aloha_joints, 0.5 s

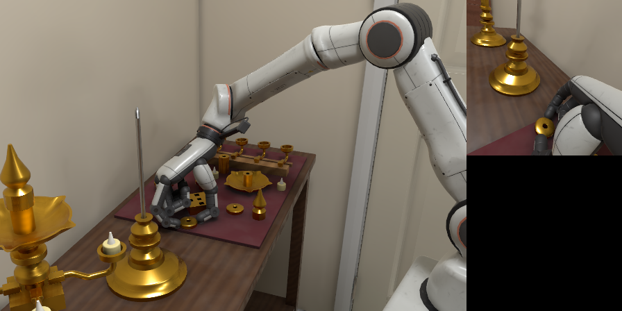R joints 2 30 94 29 74 -100, 608 152 745, -31 21 -93, 54 84 1, 18, tips 25 38 154, 25 94 156, 9 62 92, -14 58 82, -30 58 75. Torso joints 306. Base. Camera -2 868 1345, 52 -75 -42, -82 -58 2
[0.043, 0.530, 1.648, 0.505, 1.285, -1.737, 0.13, 0.025, 0.038, 0.154, 0.025, 0.094, 0.156, 0.009, 0.062, 0.092, -0.014, 0.058, 0.082, -0.030, 0.058, 0.075, 0.306, 0.000, 0.000, 0.000]

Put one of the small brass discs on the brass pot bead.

[0.044, 0.452, 1.649, 0.473, 1.318, -1.668, 0.03, 0.025, 0.049, 0.152, 0.026, 0.084, 0.153, 0.009, 0.064, 0.089, -0.014, 0.060, 0.080, -0.031, 0.059, 0.072, 0.306, 0.000, 0.000, 0.000]
